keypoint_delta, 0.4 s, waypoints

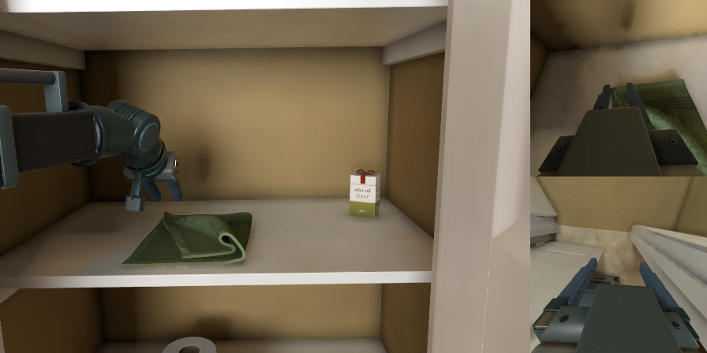R 362 280 -299, 0 100 0, 0 0 -100, 80. L -189 184 803, 1 60 80, 100 0 -1, 30. Camera 1065, 0 18 98, 100 1 0

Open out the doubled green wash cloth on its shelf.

R500501500500499500500499500 L556496349448493512451493487
